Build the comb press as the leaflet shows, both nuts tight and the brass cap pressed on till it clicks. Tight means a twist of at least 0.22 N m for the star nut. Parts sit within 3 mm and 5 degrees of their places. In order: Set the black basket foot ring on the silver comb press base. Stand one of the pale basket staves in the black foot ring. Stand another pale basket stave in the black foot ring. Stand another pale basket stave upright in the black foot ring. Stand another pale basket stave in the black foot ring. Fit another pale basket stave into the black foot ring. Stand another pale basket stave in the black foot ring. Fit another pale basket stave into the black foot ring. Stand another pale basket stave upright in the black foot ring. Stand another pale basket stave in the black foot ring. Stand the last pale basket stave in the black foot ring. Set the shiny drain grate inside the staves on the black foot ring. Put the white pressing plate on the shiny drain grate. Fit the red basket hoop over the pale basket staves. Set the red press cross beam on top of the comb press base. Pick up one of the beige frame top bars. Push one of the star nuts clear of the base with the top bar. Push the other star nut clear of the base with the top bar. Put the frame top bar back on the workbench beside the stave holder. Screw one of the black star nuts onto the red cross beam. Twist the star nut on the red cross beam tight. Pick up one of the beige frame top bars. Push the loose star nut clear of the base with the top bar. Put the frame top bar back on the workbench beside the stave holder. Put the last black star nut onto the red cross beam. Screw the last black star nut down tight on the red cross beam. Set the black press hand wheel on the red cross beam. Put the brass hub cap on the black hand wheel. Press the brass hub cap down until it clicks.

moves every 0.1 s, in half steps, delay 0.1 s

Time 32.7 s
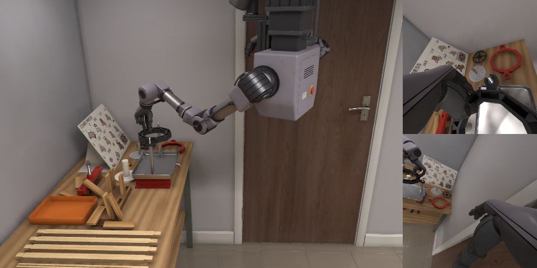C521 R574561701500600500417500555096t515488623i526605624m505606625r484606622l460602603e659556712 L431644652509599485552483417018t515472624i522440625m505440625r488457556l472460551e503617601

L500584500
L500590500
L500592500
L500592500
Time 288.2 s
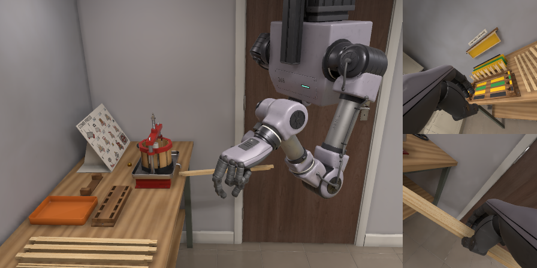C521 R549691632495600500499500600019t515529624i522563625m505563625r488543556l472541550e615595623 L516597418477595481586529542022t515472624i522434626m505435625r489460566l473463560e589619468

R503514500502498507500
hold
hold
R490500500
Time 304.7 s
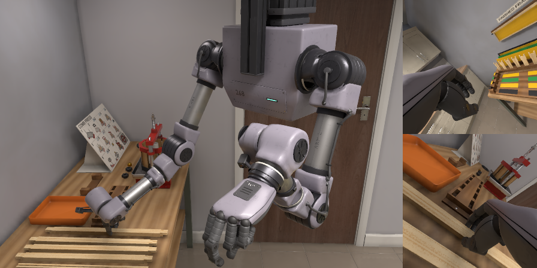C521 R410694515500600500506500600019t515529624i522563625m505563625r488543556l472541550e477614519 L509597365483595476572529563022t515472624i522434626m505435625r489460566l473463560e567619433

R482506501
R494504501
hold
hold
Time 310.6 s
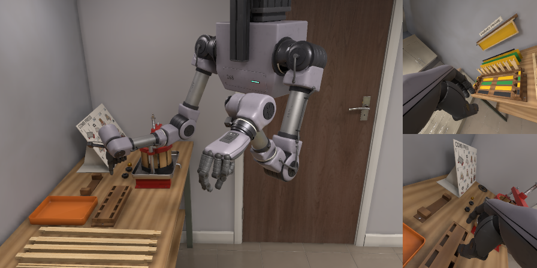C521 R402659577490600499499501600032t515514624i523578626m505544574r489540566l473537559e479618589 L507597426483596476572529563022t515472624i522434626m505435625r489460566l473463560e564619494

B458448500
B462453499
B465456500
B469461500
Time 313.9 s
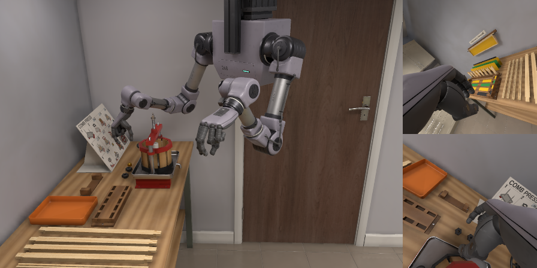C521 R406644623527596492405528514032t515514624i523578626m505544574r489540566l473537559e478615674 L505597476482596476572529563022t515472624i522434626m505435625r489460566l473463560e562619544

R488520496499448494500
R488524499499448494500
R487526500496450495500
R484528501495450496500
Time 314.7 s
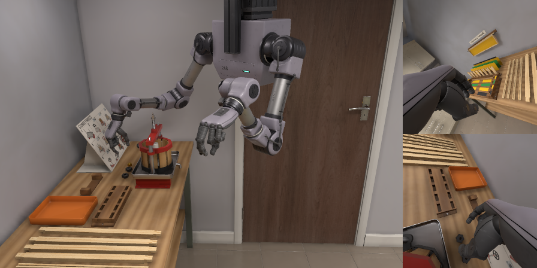C521 R401656624533594513427534440032t515514624i523578626m505544574r489540566l473537559e470609678 L505597476483595476572529563022t515472624i522434626m505435625r489460566l473463560e562619544

R492540507489450502500
R495542506488450503500
R500542507486450505500
R501542508485450506500
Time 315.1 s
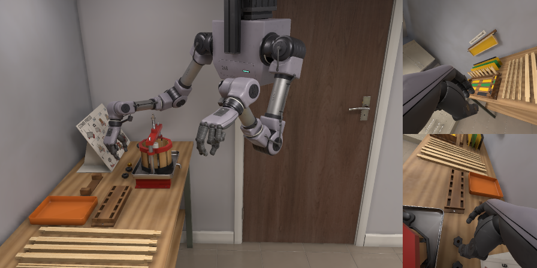C521 R399665625526595517454527415032t515514624i523578626m505544574r489540566l473537559e467608678 L505597476483595476572529563022t515472624i522434626m505435625r489460566l473463560e562619544

R501542508485450506500
R502544507484450508500
R502546507483452510500
R503546510484452511500
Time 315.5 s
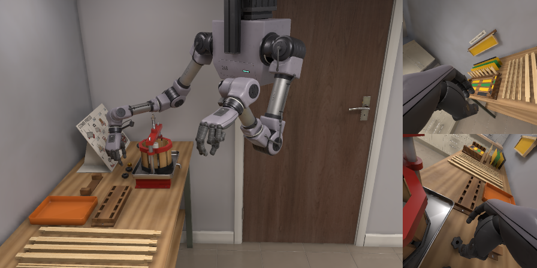C521 R399674627515598513486515402032t515514624i523578626m505544574r489540566l473537559e465607676 L505597476483595476572529563022t515472624i522434626m505435625r489460566l473463560e562619544

R501546508483452512500
R501542508484454511500
R501538508484458511500
R500528507488468509500
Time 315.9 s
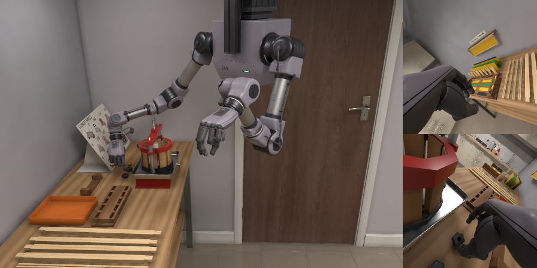C521 R399684628504600505519504402032t515514624i523578626m505544574r489540566l473537559e462607672 L505597476483595476572529563022t515472624i522434626m505435625r489460566l473463560e562619544

R501520506492478507500
hold
hold
hold
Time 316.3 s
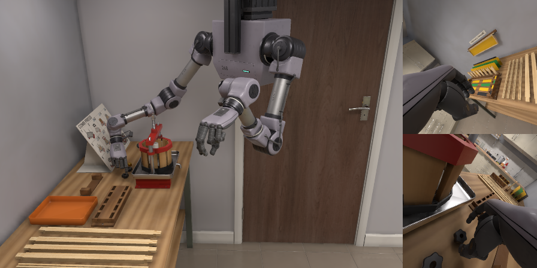C521 R399687629500600500532500405032t515514624i523578626m505544574r489540566l473537559e459606668 L505597476483595476572529563022t515472624i522434626m505435625r489460566l473463560e562619544

hold
R500508500t500504500i500497500
R500516500500504500500t500505500i500495500
R498524499500508500500t500505500
R499530502502510501500t500504500i500495500
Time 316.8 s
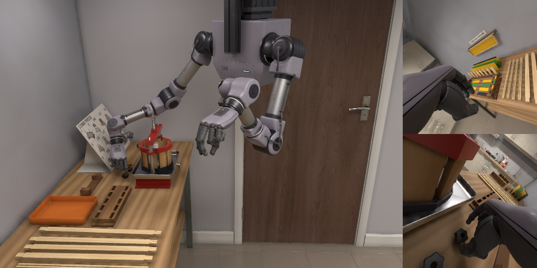C521 R399689629500600500531500405028t515517624i523576626m505544574r489540566l473537559e459606667 L505597476483595476572529563022t515472624i522434626m505435625r489460566l473463560e562619544

R497526500502508501500t500504500i500495500
R497520500502506501500i500495500
R498510499t500504500i500495500
Rt500504500i500495500
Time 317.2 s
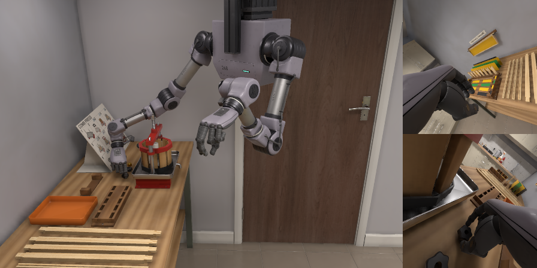C521 R398694629500600501525501403020t515522624i522570626m505544574r489540566l473537559e458606663 L505597476483595476572529563022t515472624i522434626m505435625r489460566l473463560e562619544

Rt500504499i499495499r500500499
Rt501514497i499486496m500500497r500500497l500500498
Rt502524493i498477491
Rt503527492i498475490m500500497r500500497l500500497
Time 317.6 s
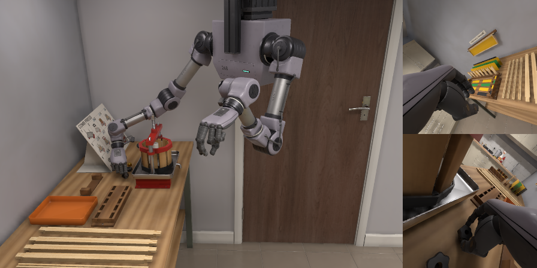C521 R398694629500600501525501403017t514523624i522567625m505544573r489540564l473537558e458607663 L505597476483595476572529563022t515472624i522434626m505435625r489460566l473463560e562619544

Rt505528491i498473489m500500497r500500497
R500498500t502514496i499489496m500500497r500500497l500500498
R499490502t502513495i499489496m500500497r500500497l500500498
R499486502t500490504i501512506m500500505r500500505l500500504
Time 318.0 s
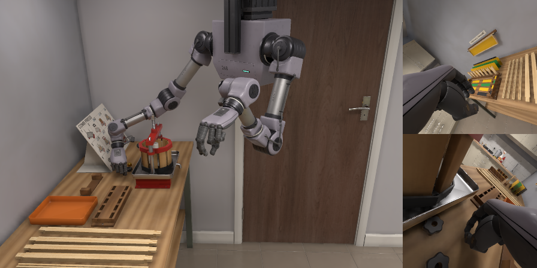C521 R398694629500600501525501403000t515541620i521549620m505544569r489540561l473537556e458607663 L505597476483595476572529563022t515472624i522434626m505435625r489460566l473463560e562619544

Rt500493504i500509505
Rt500496503i500506504m500500505r500500505
Rt500503501i500499501
Rt500505500i499496500
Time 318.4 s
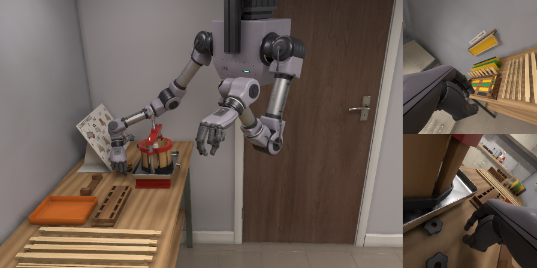C521 R398693629500600501525501403001t515535624i521558626m505544574r489540566l473537559e459607665 L505597476483595476572529563022t515472624i522434626m505435625r489460566l473463560e562619544

Rt500504500i499495500
Rt500504500i500495500
R500496503500502503500t500494500i500505500
R500492507500504503500t500490500i501510500
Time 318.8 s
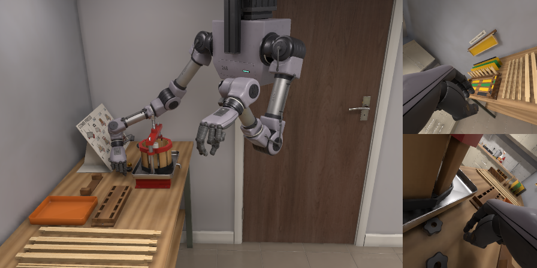C521 R398693629499600501525501403000t515540624i521553626m505544574r489540566l473537560e459607665 L505597476483595476572529563022t515472624i522434626m505435625r489460566l473463560e562619544

R503484520501508506500t500487500i501513500
R503472535498514509500t500488500i501512500
R507472553498516506500t500488500i501512500
R507482568498516499500t500489500i501511500
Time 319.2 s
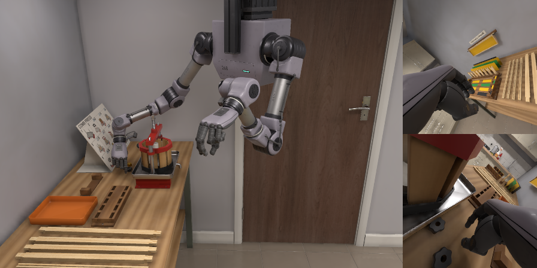C521 R399688634495600501518502402015t515526624i522567626m505544574r489540566l473537560e464607675 L505597476482596476572529563022t515472624i522434626m505435625r489460566l473463560e562619544

R502492564498512493500t500490500i501509500
R499500552497508490500t500494500
R498504529
R499502512i500501500
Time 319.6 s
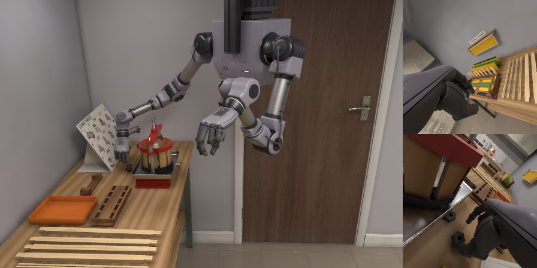C521 R399687646499600500510500401031t515515624i523578626m505544574r489540566l473537560e464602686 L505597476482596476572529563022t515472624i522434626m505435625r489460566l473463560e562619544

hold
R500500500
hold
R500504500t500504500i499496500
R500512500t500505500i499495500
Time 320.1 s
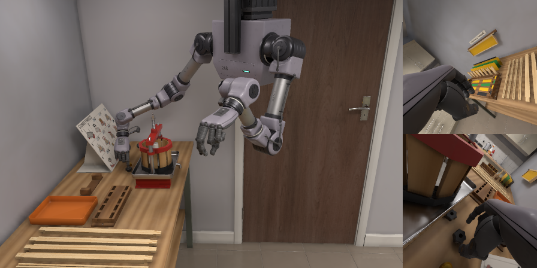C521 R399687647499600500510500401032t515514624i523578626m505544574r489540566l473537560e464602686 L505597476483595476572529563022t515472624i522434626m505435625r489460566l473463560e562619544

R500520500t500505500i499495500
R502528501t500504500i499495500
R502528501t500504500i499495500
R502524501i499495500
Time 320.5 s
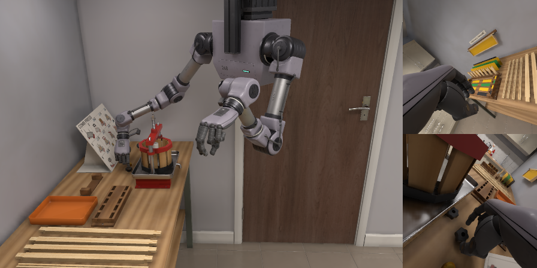C521 R399691647500600500510500401024t515520624i523572626m505544574r489540566l473537560e463603683 L505597476483595476572529563022t515472624i522434626m505435625r489460566l473463560e562619544

R500514500t500504500i499495500
R500506500t501500500i500499500
Rt501511498i499488497m500500498r500500499l500500499
R501502498501500498500t502523494i498478492m500500497r500500497l500500497
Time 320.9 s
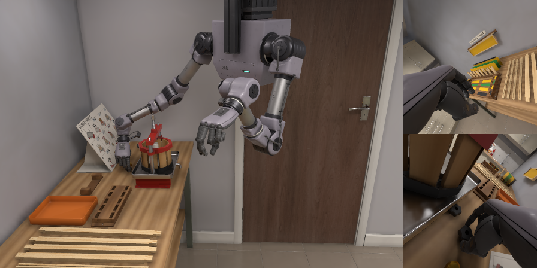C521 R400694647500600500510500401020t515522624i522568626m505544574r489540566l473537560e462604680 L505597476482595476572529563022t515472624i522434626m505435625r489460566l473463560e562619544

R500500500t503531490i498471488m500500497
Rm500500497r500500497l500500497
Rt505531489i498471487m500500497r500500497l500500498
R500500500t506530490i498470487m500500497l500500498
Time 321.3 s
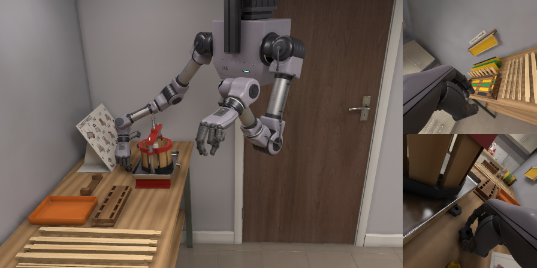C521 R400694647500600500510500401016t513524624i522566625m505544571r489540563l473537557e462604679 L505597476483595476572529563022t515472624i522434626m505435625r489460566l473463560e562619544

R500494500m500500497r500500497l500500498
R499484502
R500466497499498502500m500500497r500501497l500501498
R504444488499494502500
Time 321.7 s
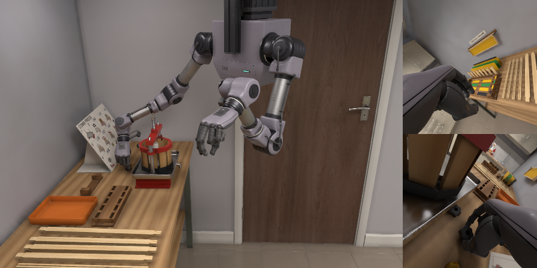C521 R400693647500600500510500401015t512525624i522566625m505544567r489540560l473538554e463604681 L505597476483595476572529563022t515472624i522434626m505435625r489460566l473463560e562619544

R512426471499490502500t507530490m500500497r500501498l500501498
R519414454498484499500
R525410446497480498500
R531406443497478498500m500501499r500501499l500501499
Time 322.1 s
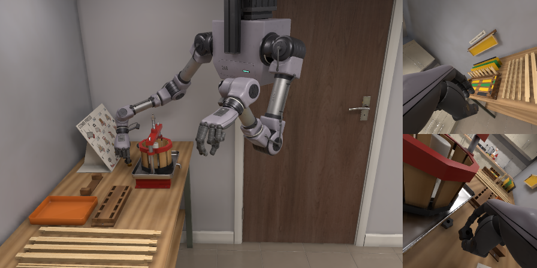C521 R401681643499600500516500401016t513524624i522566625m505544564r488541557l473539552e465600691 L505597476482596476572529563022t515472624i522434626m505435625r489460566l473463560e562619544

R533408447498476496500
R538406446499474494500
R543408447501474496500
R549410452501472496500
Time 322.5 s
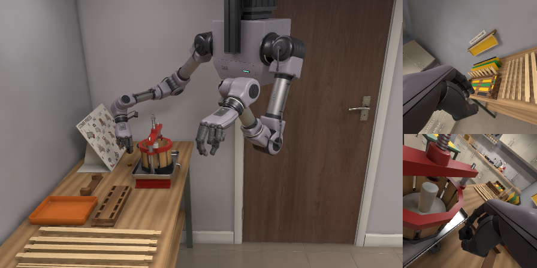C521 R409659630501600499534499406016t513524624i522566625m505545563r488542556l472540551e463595695 L505597476483595476572529563022t515472624i522434626m505435625r489460566l473463560e562619544

R555412454501470496500
R558414453501468498500
R565422454500468500500
R573428453500466500500
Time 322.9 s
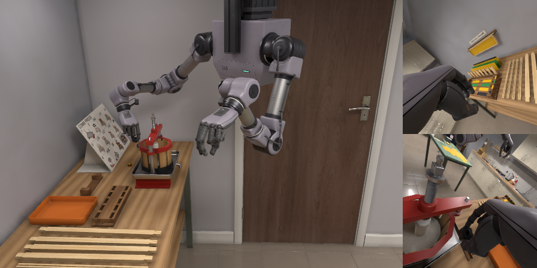C521 R420640620502600501554500416016t513524624i522566625m505545563r488542556l472540551e461593695 L505597476483595476572529563022t515472624i522434626m505435625r489460566l473463560e562619544

R573448457499470502500
R565474461498474503500
R546498475497482500500t507531489r500501500l500501500
R526510485498490499500
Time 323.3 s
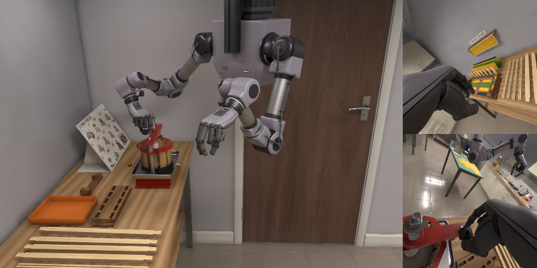C521 R435629611500600501570501429016t513524624i522566625m505545563r488542556l472540551e462599689 L505597476483595476572529563022t515472624i522434626m505435625r489460566l473463560e562619544

R512512494
R504508498
hold
hold
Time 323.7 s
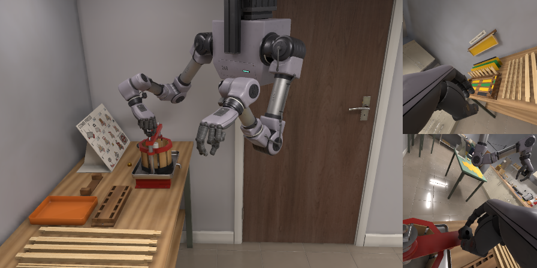C521 R439631609500600500574500432016t515524624i522566625m505545563r488543556l472540551e466604685 L505597476483595476572529563022t515472624i522434626m505435625r489460566l473463560e562619544

hold
R498500499
R498502499
R500504497
R500508500
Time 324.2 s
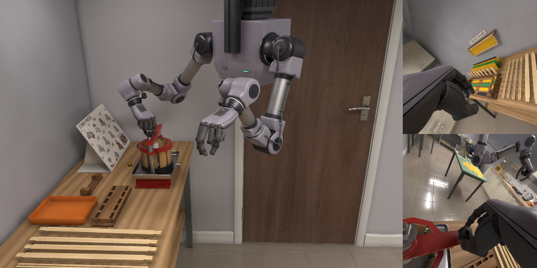C521 R438631609500600500573500432016t515524624i522566625m505545563r488543556l472540551e466604684 L505597476483595476572529563022t515472624i522434626m505435625r489460566l473463560e562619544

R500510500
R500512500
R500512500
R500512500
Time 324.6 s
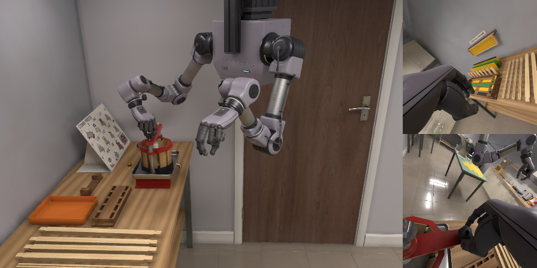C521 R438633609500600500573500432016t515524624i522566625m505545563r488543556l472540551e467605683 L505597476483595476572529563022t515472624i522434626m505435625r489460566l473463560e562619544

R500512500
R500500500
hold
hold
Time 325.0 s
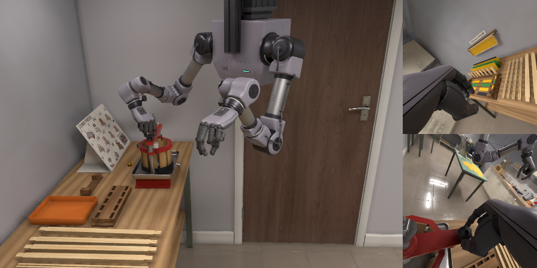C521 R438634609500600500573500432015t515525624i522566625m505545563r488543556l472540551e467606683 L505597476483595476572529563022t515472624i522434626m505435625r489460566l473463560e562619544

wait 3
R499500502t504526492i498475490
R501500506t502511498i499489497
R514500521t500499500i500499500
R525500536i500501500
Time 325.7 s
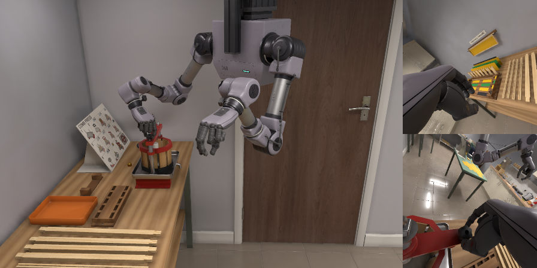C521 R438634609500600500573500432016t514524624i522566626m505545563r488543556l472540551e467606683 L505597476482595476572529563022t515472624i522434626m505435625r489460566l473463560e562619544

R502500534t502499500
R466500512t501498500i500503500m500499502r500499502l500499502
R446500482t500496500i500505500m500499506r500498505l501498505
R451500458i500503499r500498506l501498505
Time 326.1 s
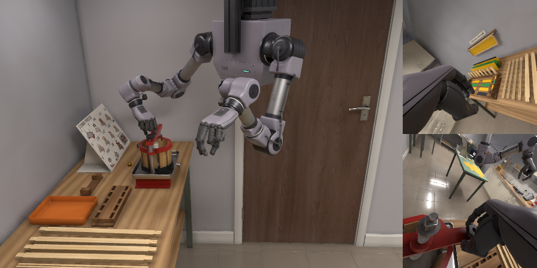C521 R438634615500600500574500432019t515523624i523570626m505545563r488543556l472540551e465599692 L505597476482596476572529563022t515472624i522434626m505435625r489460566l473463560e562619544

R466498439m500500505
R497498445i498486499
R536502469m500500502l500500501
R554502491i500499500m500500503r500499502l500500502
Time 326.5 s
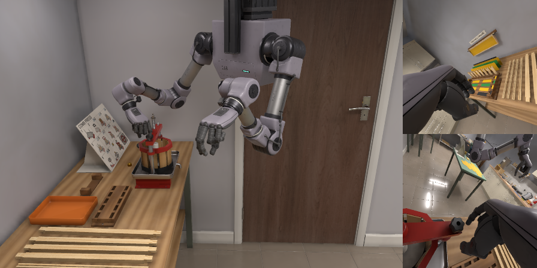C521 R433634604501600500574499432023t514520624i523572625m505544570r489541562l473538556e465608675 L505597476483595476572529563022t515472624i522434626m505435625r489460566l473463560e562619544

R556500522r500499503
R546500542m500500503l500499502
R527502558t506505501
R505502554t509512500m500500501l500500501
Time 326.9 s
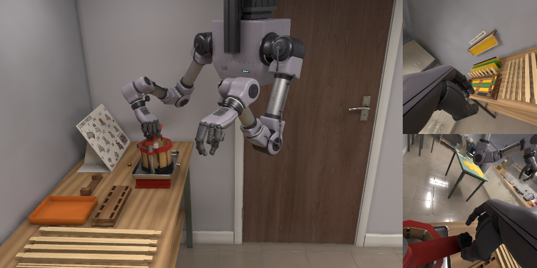C521 R443634609499600500574501432033t509510624i523572625m505544573r489540565l473538559e470608682 L504597476482595476572529563022t515472624i522434626m505435625r489460566l473463560e562619544

R469498531t506510500
R447498507t501503500
R444500478t499499500r500500501
R451502455
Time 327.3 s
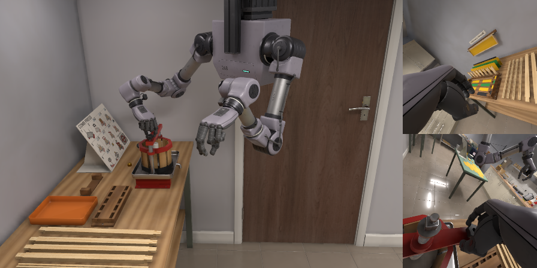C521 R437634615501600500574500432023t517522624i523577626m505544574r489540565l473538559e465599693 L505597476483596476572529563022t515472624i522434626m505435625r489460566l473463560e562619544

R471498443i499491500
R499498449i499486499
R534500468
R554502491i500499500
